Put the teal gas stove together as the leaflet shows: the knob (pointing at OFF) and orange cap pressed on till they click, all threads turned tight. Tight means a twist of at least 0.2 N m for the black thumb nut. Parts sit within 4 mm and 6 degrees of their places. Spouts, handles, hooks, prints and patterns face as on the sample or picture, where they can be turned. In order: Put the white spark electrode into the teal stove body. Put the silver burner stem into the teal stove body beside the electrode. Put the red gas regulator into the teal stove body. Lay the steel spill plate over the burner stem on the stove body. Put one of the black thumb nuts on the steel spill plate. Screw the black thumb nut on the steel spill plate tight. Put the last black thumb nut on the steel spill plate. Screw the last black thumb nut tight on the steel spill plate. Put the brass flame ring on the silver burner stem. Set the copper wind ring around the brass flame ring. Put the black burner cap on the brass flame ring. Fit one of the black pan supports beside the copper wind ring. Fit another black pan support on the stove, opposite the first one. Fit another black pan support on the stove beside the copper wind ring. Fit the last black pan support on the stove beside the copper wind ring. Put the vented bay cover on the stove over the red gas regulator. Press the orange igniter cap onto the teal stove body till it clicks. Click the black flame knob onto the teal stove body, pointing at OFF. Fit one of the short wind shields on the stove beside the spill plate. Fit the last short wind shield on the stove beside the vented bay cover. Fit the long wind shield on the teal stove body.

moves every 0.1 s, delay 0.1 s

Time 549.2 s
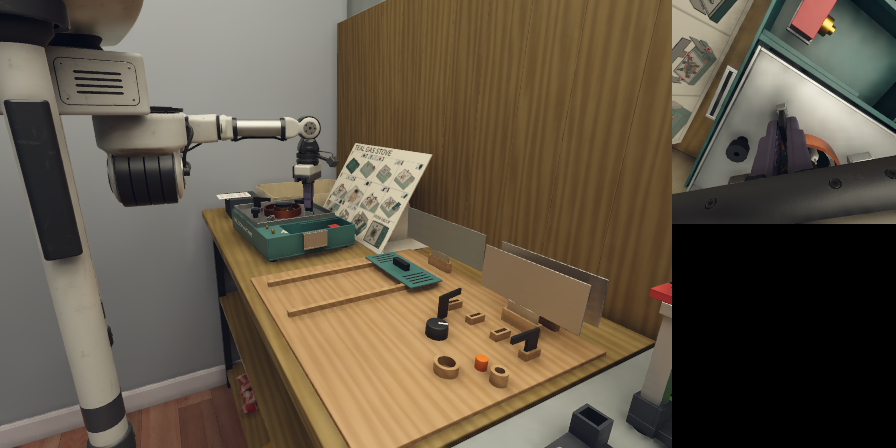C517 R479569520499600500474500404014e394512490

hold
hold
R500492500
R501482499
R504469495500499500500
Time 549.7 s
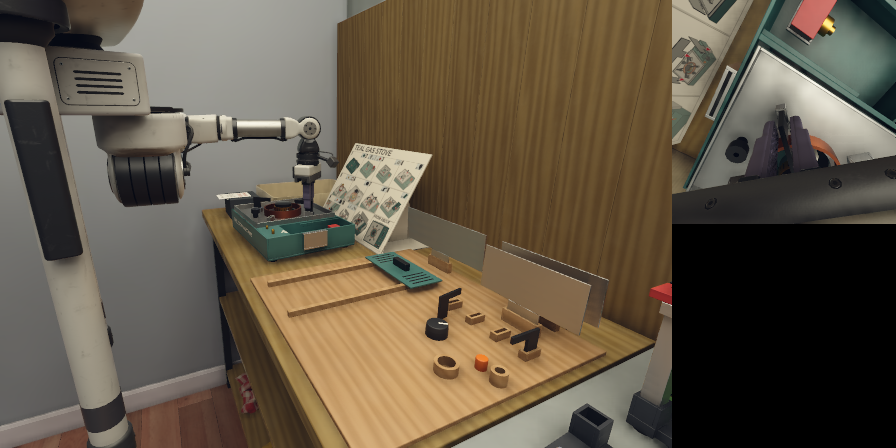C517 R479569520499600500474500404015e394512490

R509463487500498500504
R519472471500496500500
R528488456500494500500e516492502
R533499448499493500500
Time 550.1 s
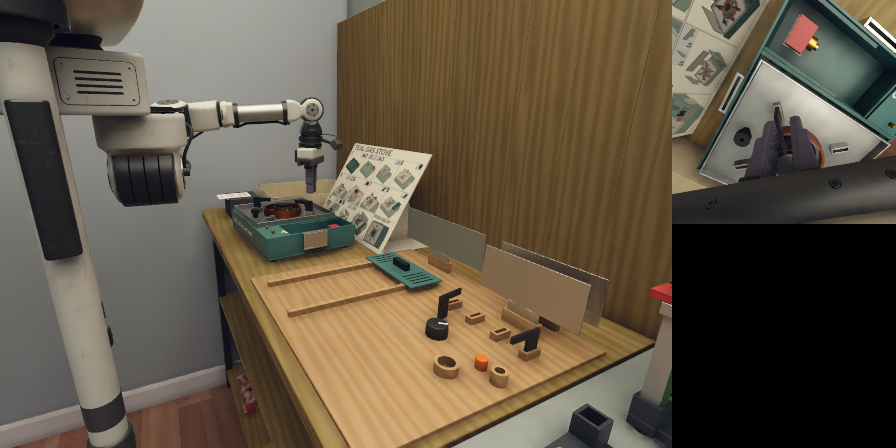C517 R483556514499600500476500403015e397505489

R534502447499493500500
R534503446500493500500
R534504446500493500500
R535504446499493500500
